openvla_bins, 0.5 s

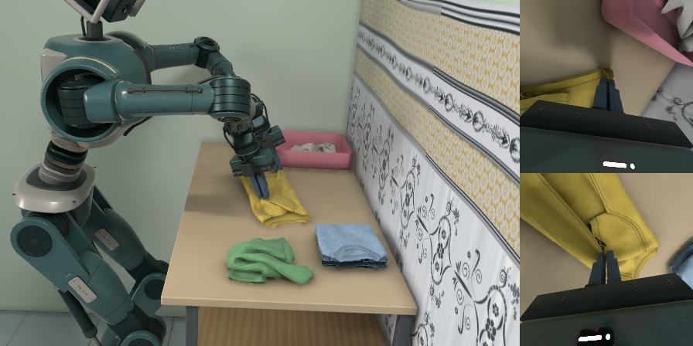R 10 57 1515, 31 88 36, 89 -14 -42, 5. L 56 -20 1731, 40 81 43, 90 -43 -4, 2. Base. Camera 646, 6 -93 -37

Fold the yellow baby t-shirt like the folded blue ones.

128 130 128 129 130 127 16 127 129 128 128 128 128 0 128 128 128
